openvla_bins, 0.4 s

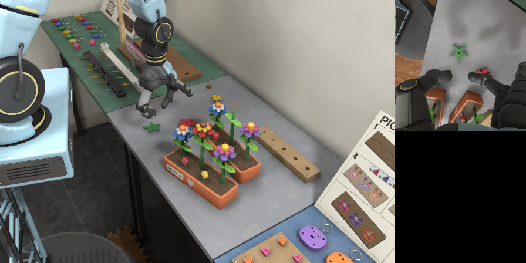R -124 -67 1209, -2 78 63, 59 -50 64, 32, tips 0 -29 158, 30 124 157, 0 27 160, -30 125 157. Camera 794, 2 -78 -63

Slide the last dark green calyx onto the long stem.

106 148 158 127 125 124 55 128 128 128 128 128 128 128 128 128 128 128 128
